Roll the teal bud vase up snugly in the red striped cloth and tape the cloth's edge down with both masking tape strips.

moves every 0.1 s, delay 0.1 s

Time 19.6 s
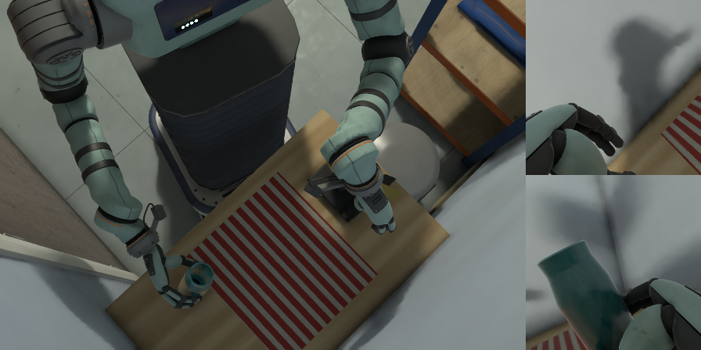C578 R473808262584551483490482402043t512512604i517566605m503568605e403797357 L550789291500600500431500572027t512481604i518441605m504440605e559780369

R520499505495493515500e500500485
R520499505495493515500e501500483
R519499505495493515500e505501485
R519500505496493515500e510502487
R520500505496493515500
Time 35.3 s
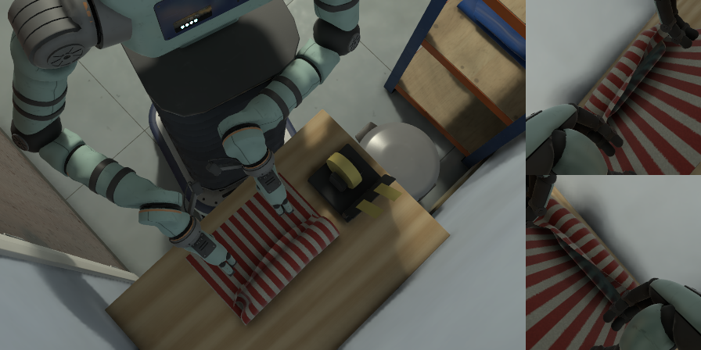C578 R479827276510599491573486433028t513519604i518559606m504560606e394791333 L506829306504600496437505577028t513481604i518440606m503440605e536795384

R490506514508500510500
R494504509505500506500
hold
hold
hold
R500502500 L501503500
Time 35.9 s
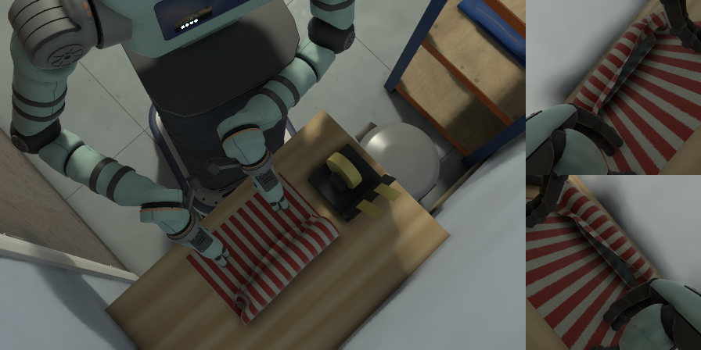C578 R476830280501600499574498433028t513519604i518559606m504560606e394791332 L505830307501600499436502577028t513481604i518440606m503440605e535795385

R500506499 L501507500
R500506500 L500506500
R501504501t500501500i500499500m500499500 L500504500t500498500i500503500m500502500
R501503500t500506499i499496499m500497499 L501503500t501495499i500504499m500502499
R502503499t501512498i499492498m500495499 L502503499t502489498i500508498m500504499
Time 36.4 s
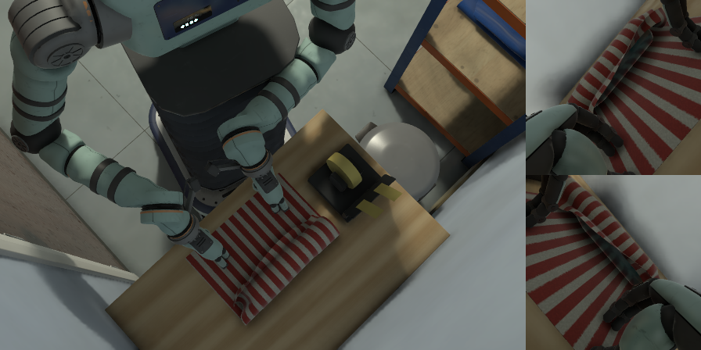C578 R476832280501600498574498433027t512519604i518559606m504560606e395791332 L505832307501600499436502577027t512481604i518441606m503441605e536794384

R503503498t502518496i499489497m500494498 L503503498t502484496i500511497m500505498
L503503497
R503502498i500494499m500496499 L503502497t501490498m500504500
R503500499t501505498i500496499m500497500 L502501499i499504499m500502500
R502500499t500504499i500497500 L502500500t500496500i500503500m500502501
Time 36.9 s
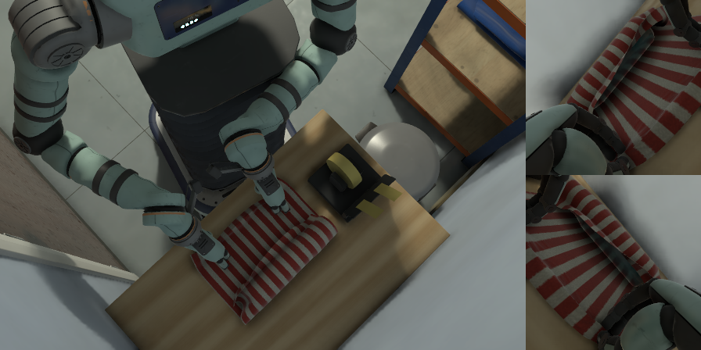C578 R478832279501600498574498433002t514535601i517547603m504552603e396791331 L506832305501600499436502577002t514465601i518452602m503449603e536794384

R502500499t500505498i500496499m500498500 L502500499t500496499i500504500m500502501
R502500499t500506498 L502501499t500495499
R503500498i500496499m500498500 L503501499t500494498i500505499m500502500
R503500498t500507498m500498500 L503501498t500493498i499505499m500502500
R503500499i500495499m500498500 L503501498i499506499m500503500
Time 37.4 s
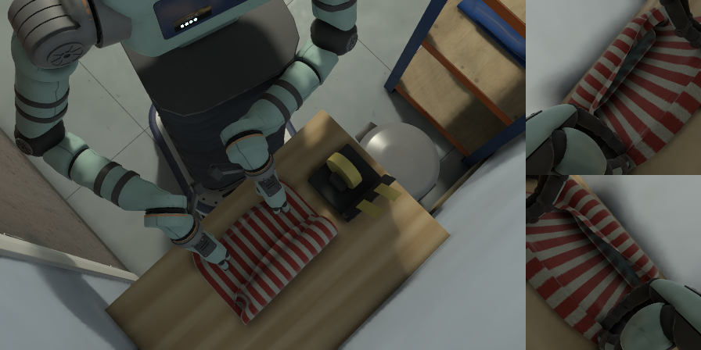C578 R478832278502600498574498433001t514535601i517547603m504549603e397791330 L507832305501600498436502577000t514465602i518453603m504452603e537794383

Rm500498500 Li499506498
Rt500508498m500498500 Lt500491497i500507498
Rt500508497i500494498m500498500 Lm500502500
Rt500509497m500497499
R501497500i500493498 L501498500t500490496m500503499
R502492500 L501493499i500508497
